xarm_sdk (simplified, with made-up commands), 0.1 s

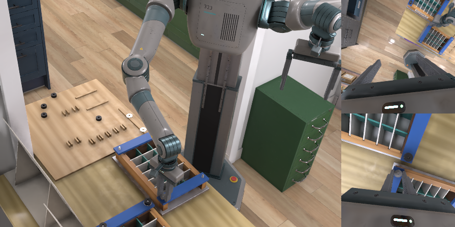R 730 -29 950, 0 0 -100, -44 -90 1, 28. L 576 360 1454, 0 0 -100, 0 -100 0, 128. Base. Camera 1837 224 2320, -74 -17 -65, -28 96 7
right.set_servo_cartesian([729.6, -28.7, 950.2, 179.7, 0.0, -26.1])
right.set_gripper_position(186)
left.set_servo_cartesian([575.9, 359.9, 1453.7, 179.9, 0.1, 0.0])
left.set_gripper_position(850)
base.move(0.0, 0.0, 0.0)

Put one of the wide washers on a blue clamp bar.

right.set_servo_cartesian([729.9, -29.0, 944.4, 179.7, 0.0, -26.0])
right.set_gripper_position(3)
left.set_servo_cartesian([576.1, 359.9, 1453.6, 179.9, 0.2, 0.0])
base.move(0.0, -0.1, 0.0)
